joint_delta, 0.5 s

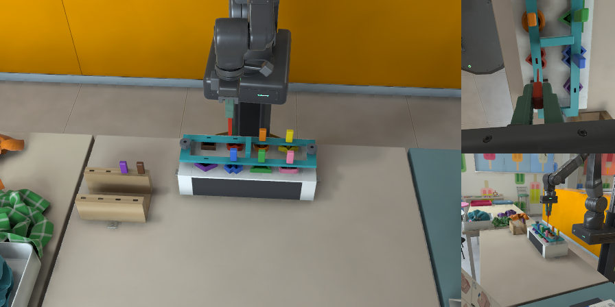R joints -8 20 107 0 53 95, 425 -14 209, 0 -1 -100, 100 5 0, 11. Torso joints 488. Base. Camera 1396 104 1125, -67 -8 -74, -11 99 0

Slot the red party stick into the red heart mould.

R495501506503494503497 B500500500
